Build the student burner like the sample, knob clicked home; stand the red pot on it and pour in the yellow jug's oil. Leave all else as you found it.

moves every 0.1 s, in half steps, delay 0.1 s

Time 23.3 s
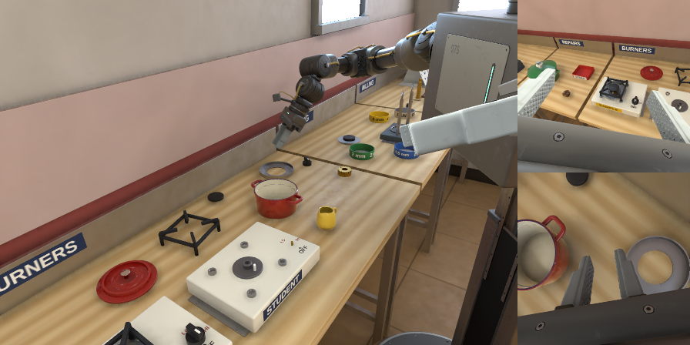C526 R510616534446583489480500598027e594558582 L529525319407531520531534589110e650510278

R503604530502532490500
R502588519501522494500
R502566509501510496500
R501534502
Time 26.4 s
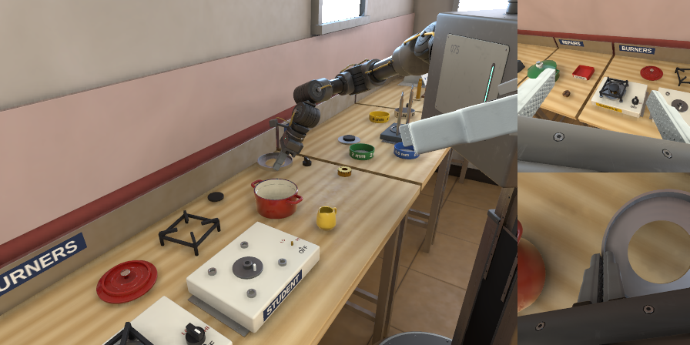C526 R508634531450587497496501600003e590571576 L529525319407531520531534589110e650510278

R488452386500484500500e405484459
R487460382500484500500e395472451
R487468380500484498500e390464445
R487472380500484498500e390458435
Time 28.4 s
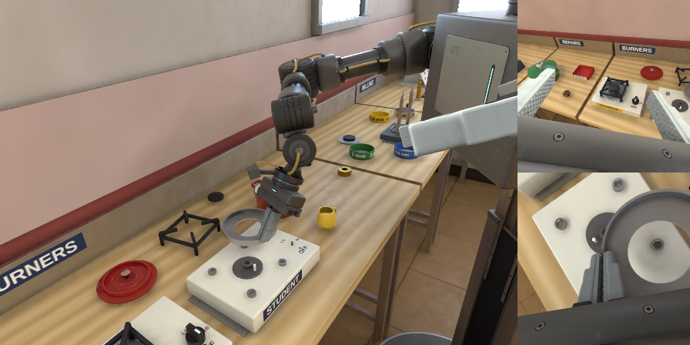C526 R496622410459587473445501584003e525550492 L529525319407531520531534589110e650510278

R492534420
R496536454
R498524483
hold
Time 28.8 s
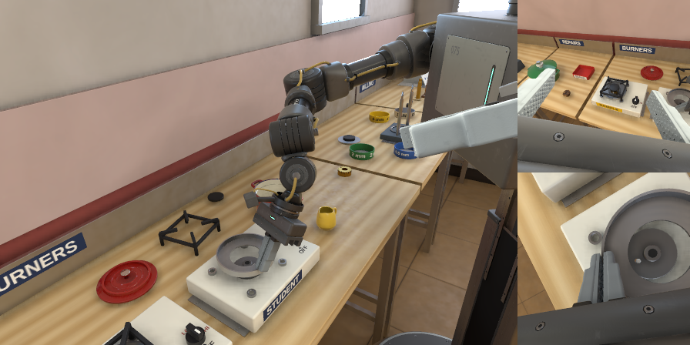C526 R495628395460587471442500581003e528554476 L529525318407531520531534589110e650510278

hold
hold
hold
R502508499
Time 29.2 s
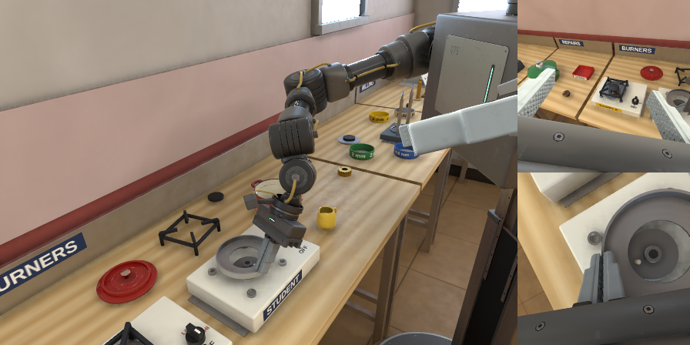C526 R495628395460587471442501582003e528554476 L529525319407531520531534589110e650511278

R504516499
R504520499499500498500
R502518499
R502518500498500500500
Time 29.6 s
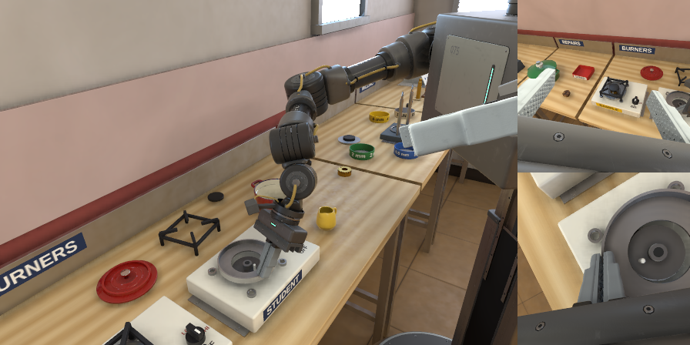C526 R495632395461587470442502582003e529556476 L529525319407531520531534589110e650511278

R502516500
R501514502
R500512500
R500508500
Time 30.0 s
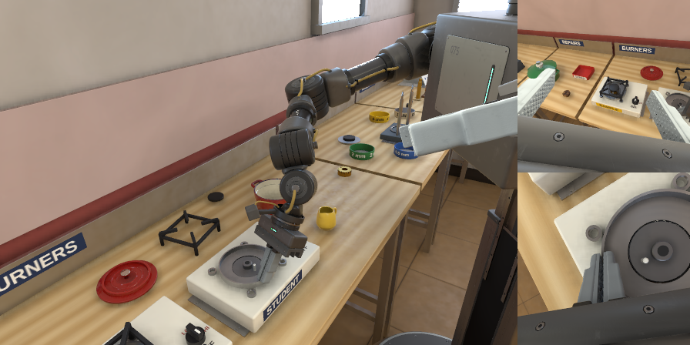C526 R496635395461587470442502582003e529559476 L529525319407531520531534589110e650511278

hold
hold
R500502502500500500513
hold
hold
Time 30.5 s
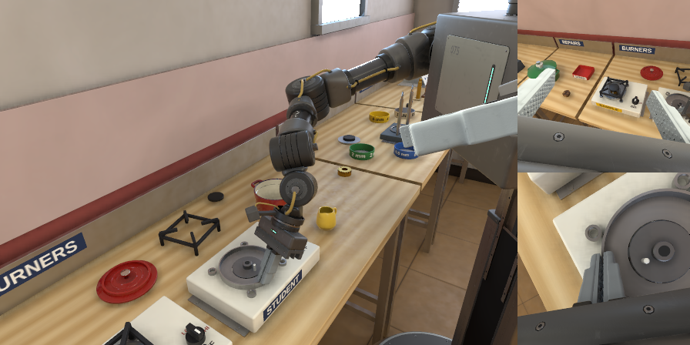C526 R496636395461587470442502582004e529559476 L529525319407531520531534589110e650511278

hold
hold
hold
R502478500
R503460507
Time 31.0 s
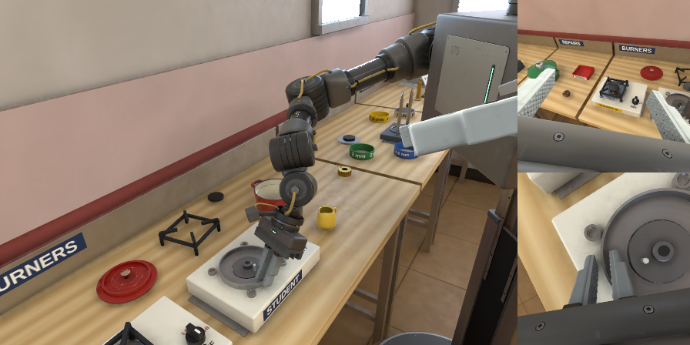C526 R496636395461587470442502582016e529559476 L529525319407531520531534589110e650511278

R509454539500510500500
R520462572500520498500
R525472588500530500500
R525482588502538500500e493486537
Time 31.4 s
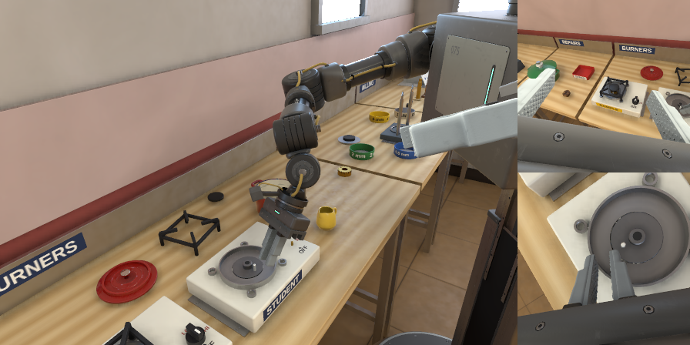C526 R498627404459587473449503586016e527556482 L529525318407531520531534589110e650511278

R525492584502542499500e491466521
R526494582502542499505e491454510
R528496583502542499500e490446506
R528496583502542499510e490438500
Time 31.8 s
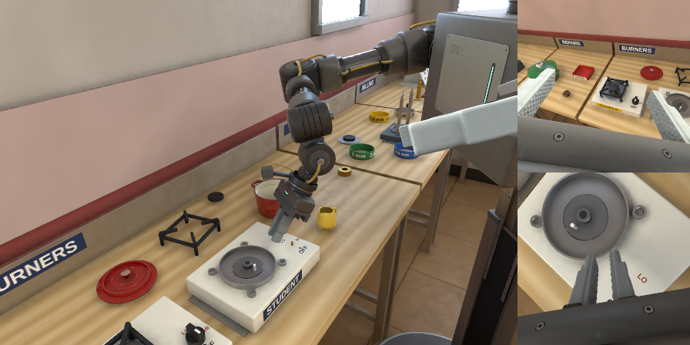C526 R503625421453587486475502597020e526550488 L529525319407531520531534589110e650510278

R529498585500542498500e496438493
R531498585500542498506e496438493
R532498583502542499500e497440485
R534500582502544499506e500442482 Le500500500
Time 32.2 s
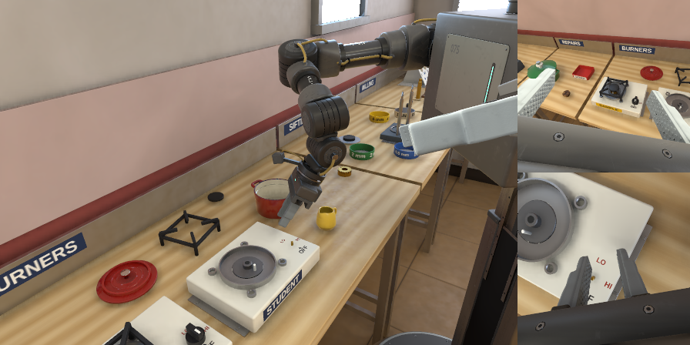C526 R509624437451587499503503600032e524538488 L529525319407531520531534589110e650510278

R536500582502544499500e503446480
R536500582500542498505e505442481
R536500582500542498500e507444477
R538502581500542498506e508450475
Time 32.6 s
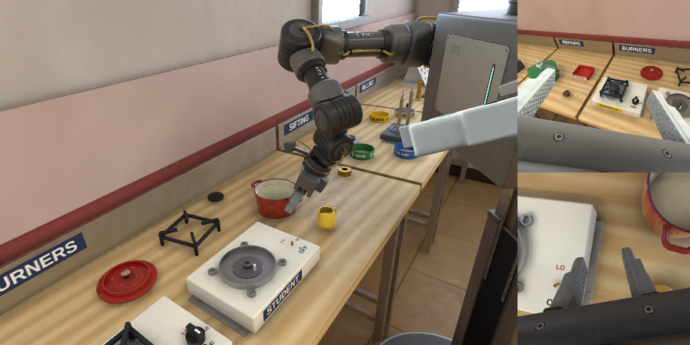C526 R516624454454588513532502595043e525527485 L529525319407531520531534589110e650511278

R541502579502544499500e508458473
R541502579500544498505e504468491
R543504578500542498500e500488508
R543502580500542498506e496496524
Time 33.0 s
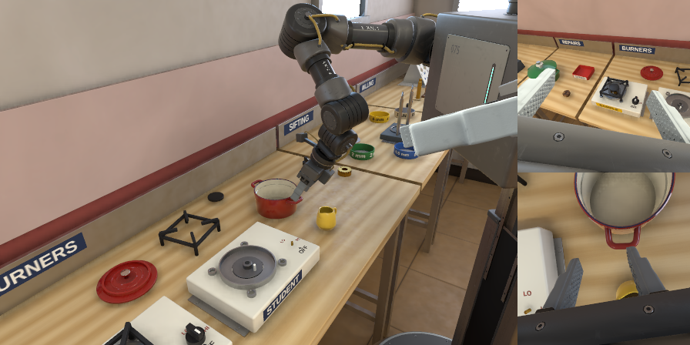C526 R524625469460588526558502581054e526519481 L529525318407531520531534589110e650510278

R545504580500542498500
R544504576500542498505
R546506575500542498500
R547504573500540498506
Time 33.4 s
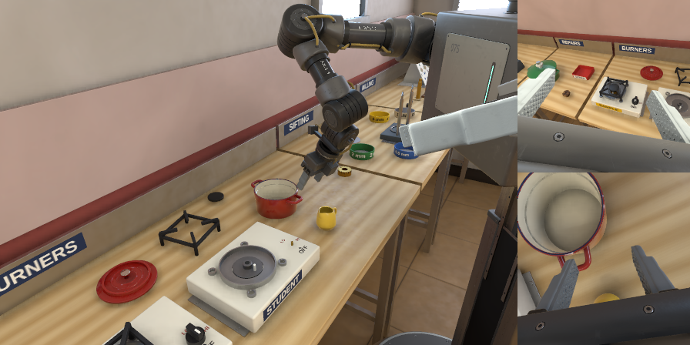C526 R533626485470588536579502561065e525519487 L529525319407531520531534589110e650510278

R548504575500540498500
R548504575500542498500
R547506573500542498500e502502552
R547506571500540500500e503502556
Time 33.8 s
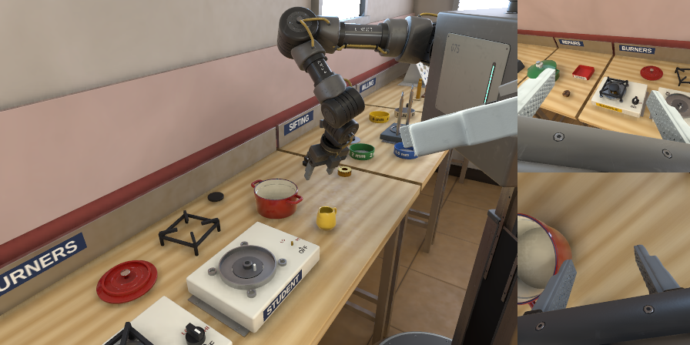C526 R542626500483589543593501536071e525521497 L529525319407531520531534589110e650510278

R549506569500540500500
R552506568500540498500
R551508570500542498500
R551508570498542500500
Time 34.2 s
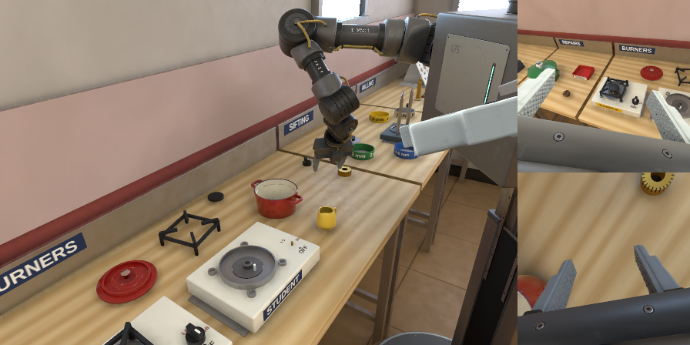C526 R552628514496589546600500509071e526522510 L529525318407531520531534589110e650510278

R549510569498542500500
R550510567500540500500e535516605
R552512568500540500500e546522611
R552514568500540500500e557524616
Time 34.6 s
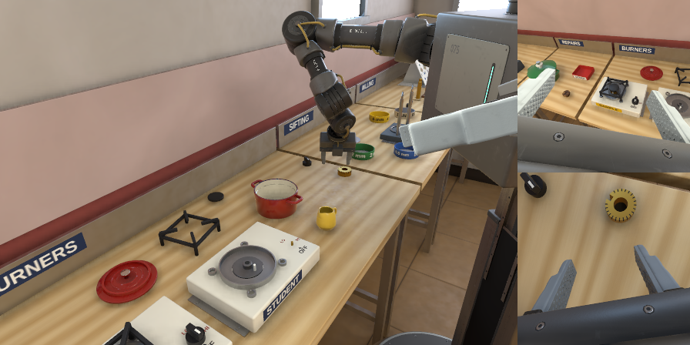C526 R562630528509589545598500480071e531525529 L529525319407531520531534589110e650510278

R553518570500538500500e570524621
R552524568498534500500e577528610
R541532553500522500500e563534581
R527536533500510500500e537534546
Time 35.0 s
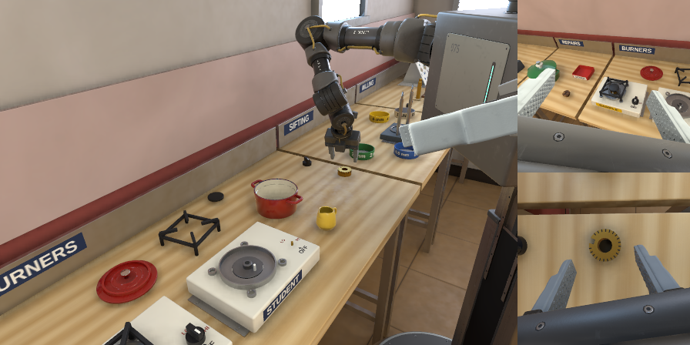C526 R572634541520589540590500456071e545530553 L529525319407531520531534589110e650510278

R511522515
hold
R499500498
hold
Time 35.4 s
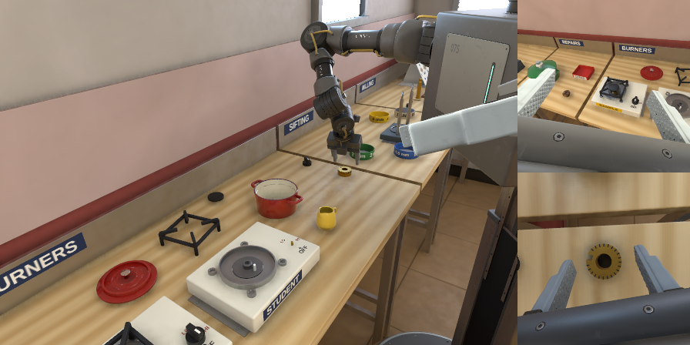C526 R575638544521589540589500454071e550534559 L529525319407531520531534589110e650510278

hold
R497514503e507518504
R495530505e514536511
R497542505e512544509
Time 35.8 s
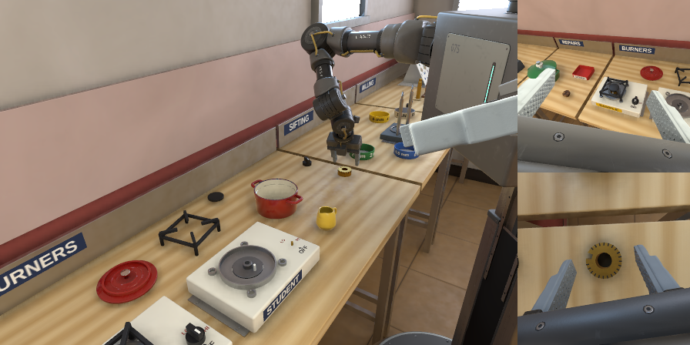C526 R574640544521589540589500454071e550535559 L529525319407531520531534589110e650510278

R499544504
R500536502500500500500
R500524500
hold
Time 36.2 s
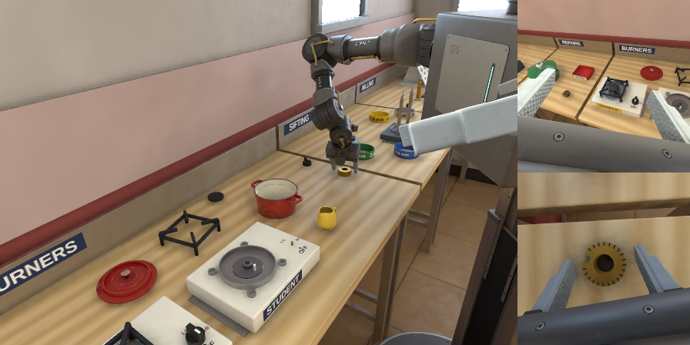C526 R574647545521589540589500454071e551543560 L529525319407531520531534589110e650510278

R500504498
hold
R500500500500500500460
R500500502500500500460
R500500500500500500460
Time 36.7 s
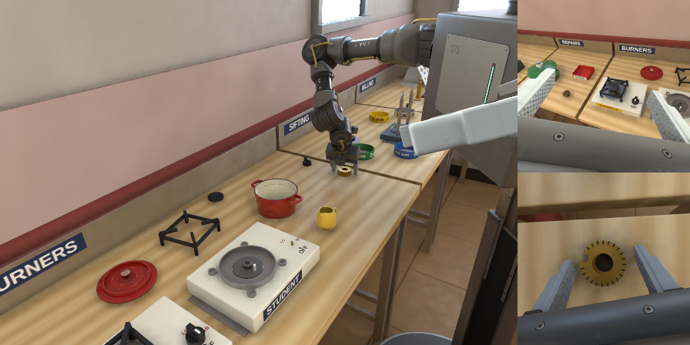C526 R574648545521589540589500454071e551544559 L529525319407531520531534589110e650510278

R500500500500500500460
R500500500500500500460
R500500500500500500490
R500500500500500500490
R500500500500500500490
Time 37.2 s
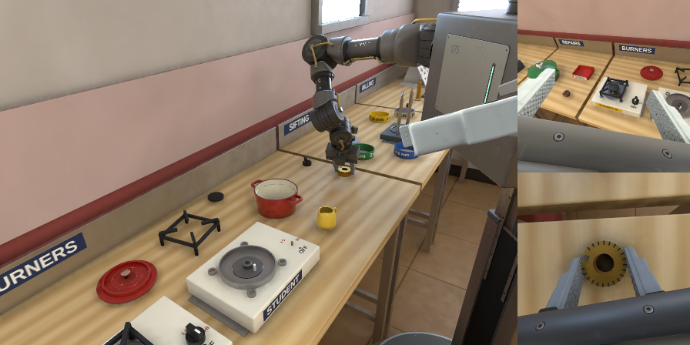C526 R574648545521589540589500454049e551544560 L529525319407531520531534589110e650510278

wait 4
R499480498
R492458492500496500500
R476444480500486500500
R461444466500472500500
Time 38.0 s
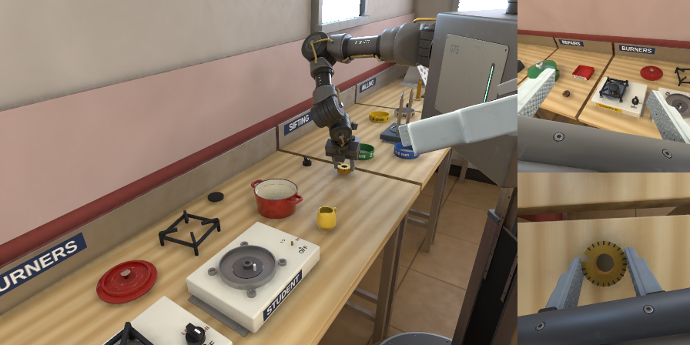C526 R573643544520589540590500456050e551542560 L529525319407531520531534589110e650510278

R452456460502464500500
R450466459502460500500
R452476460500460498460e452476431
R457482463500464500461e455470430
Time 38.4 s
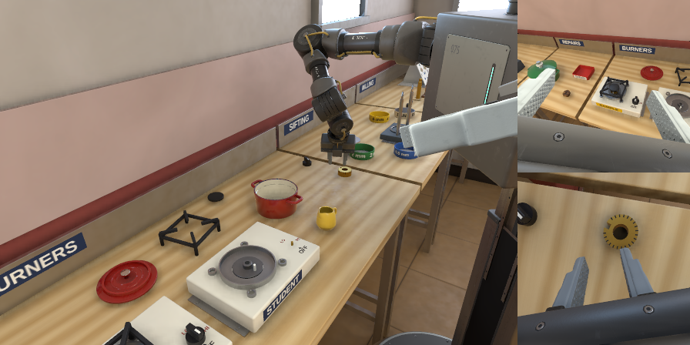C526 R563635536509589544598500479039e543536550 L529525318407531520531534589110e650510278

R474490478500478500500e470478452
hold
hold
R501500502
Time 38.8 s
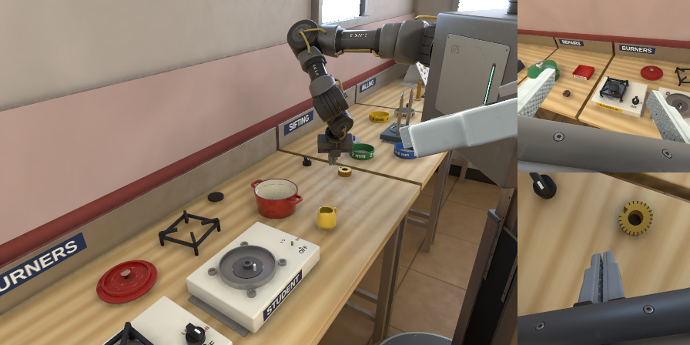C526 R559633532503589545600500492000e536531541 L529525318407531520531534589110e650510278

R505500505500504500500
R515500514500508500500
R524500520500514500521
R527500523500516500500
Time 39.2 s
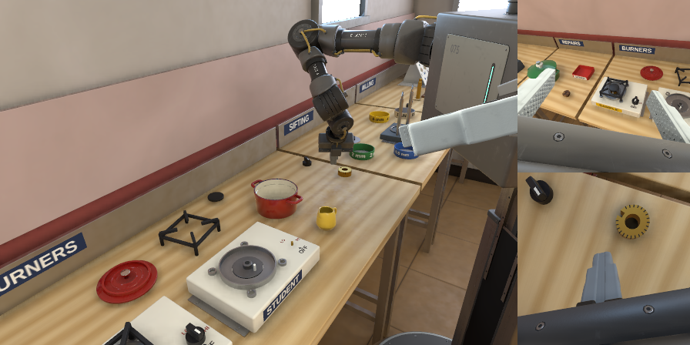C526 R561633534505589545599500489000e537531542 L529525319407531520531534589110e650510278

R526502520500518500540
R524502520500518500540
R524502520500518500540
R524502520500516500538
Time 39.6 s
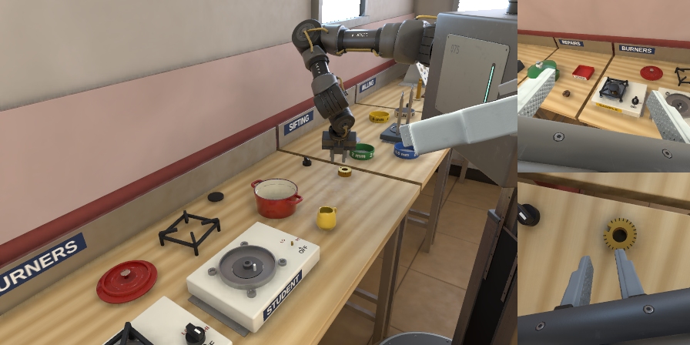C526 R566633538511589544597500477035e541532548 L529525319407531520531534589110e650510278

R527504523500518500530
R533508526500522500500
R531514526500522500500
R522524520500518500500
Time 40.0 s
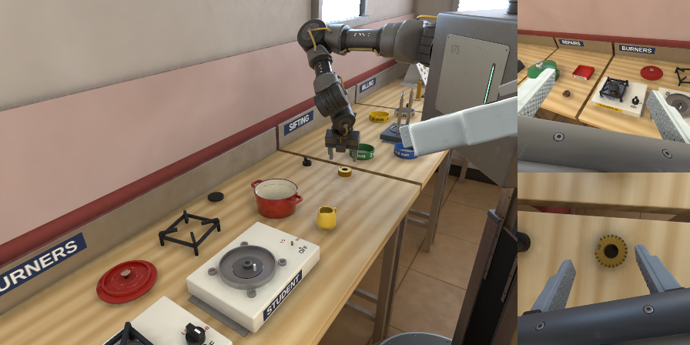C526 R572634543516589542593500463072e546532555 L529525319407531520531534589110e650510278

R512522511500510500500
R505512503
hold
R500500500
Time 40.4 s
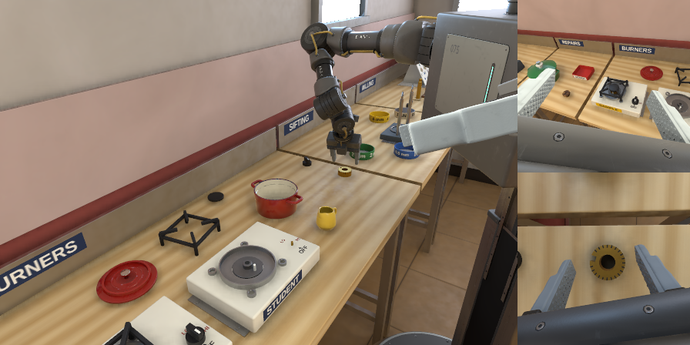C526 R574638545519589541591500458072e550535559 L529525319407531520531534589110e650510278

hold
hold
R500514500
R500530498
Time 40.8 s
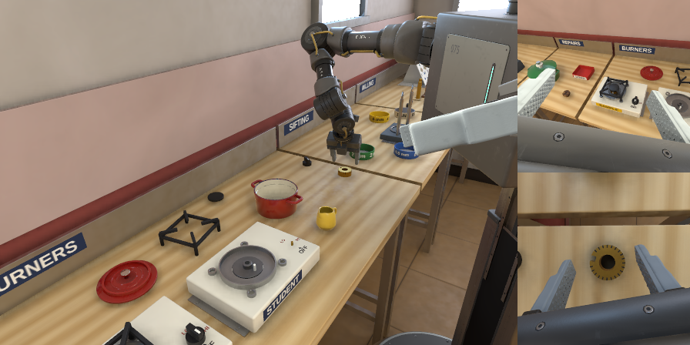C526 R574638545519589541591500458072e550535559 L529525319407531520531534589110e650510278

R500542498e507546504
R500544500
R500536502
R500524502
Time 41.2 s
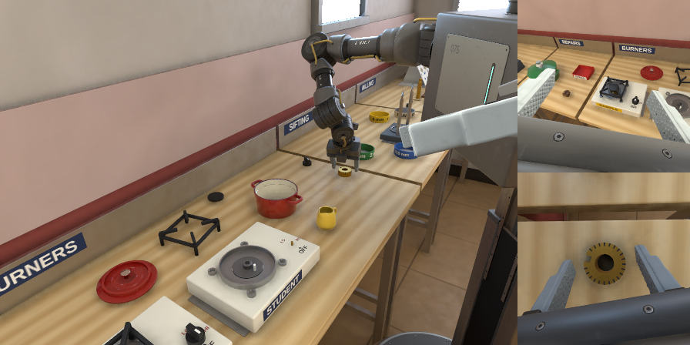C526 R574646545519589541591500458072e551542559 L529525319407531520531534589110e650510278

R500512498
R500504498
hold
R500500500500500500460
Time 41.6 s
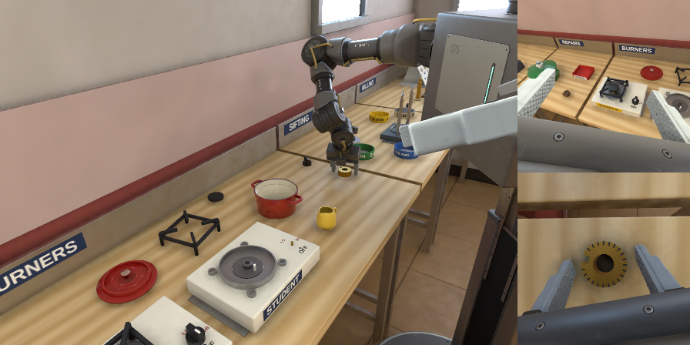C526 R574648545519589541591500458072e551545559 L529525319407531520531534589110e650510278

R500500502500500500460
R500500502500500500460
hold
R500500500500500500460
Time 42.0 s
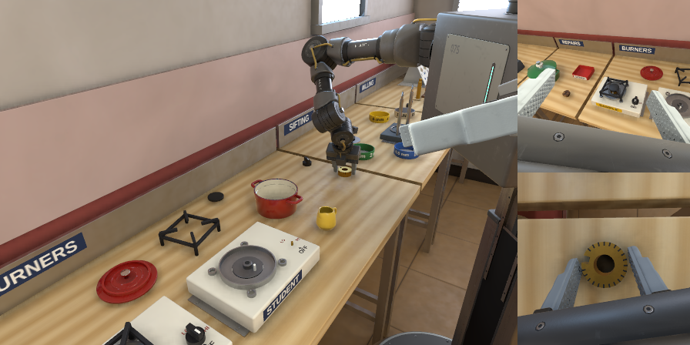C526 R574649545519589541591500458050e551545559 L529525319407531520531534589110e650510278

R500500498500500500490
R500500498500500500490
R500500500500500500490
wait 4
R499480498
R493460494500496500500
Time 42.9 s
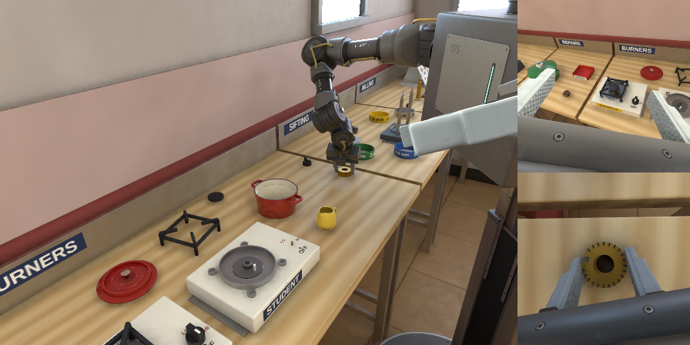C526 R574649545519589541591500458049e551545559 L529525319407531520531534589110e650510278

R478444480500486500500
R463444467500474500500
R450452458500464500500
R450464458500462498500e449470437
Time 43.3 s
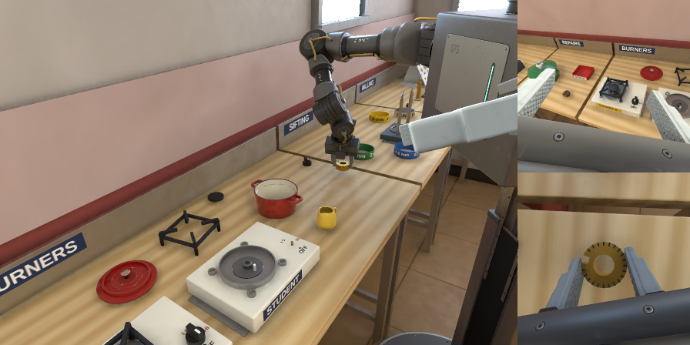C526 R570639541515589542594500466049e547539556 L529525319407531520531534589110e650510278

R450472458500460498500e446466426
R450476458500460500500e450468425
R450478458500458500500e459476431
R451480456500460500500e468480437
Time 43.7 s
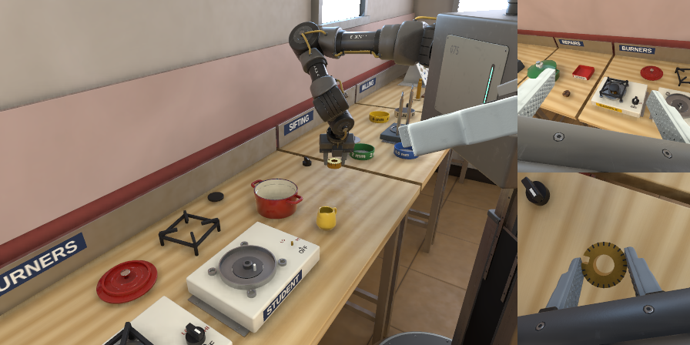C526 R560633533503589545600500493049e537532542 L529525319407531520531534589110e650511278

R451482456500460500500e469470431
R451484456500460500500e473470432
R451484456500458500500e480474446
R452486452500458500500e484482453
